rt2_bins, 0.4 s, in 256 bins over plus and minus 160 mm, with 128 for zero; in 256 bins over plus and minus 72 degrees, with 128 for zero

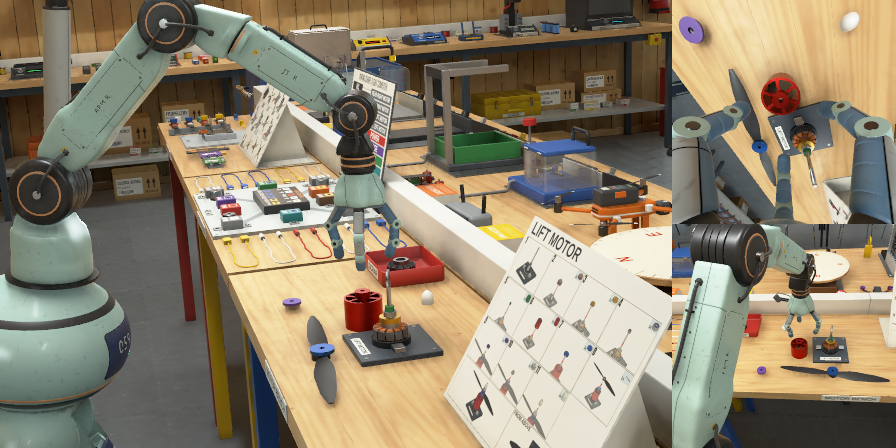R 533 -40 136, 0 -1 -100, 84 -54 0, 85, tips 0 -51 147, 44 25 147, -44 25 147. Base. Camera 602 -1868 662, -6 97 -25, 100 5 -6

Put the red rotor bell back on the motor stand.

0 125 134 97 128 128 133 101 128 128 128 128 128 128 128 128 128 128 128 128
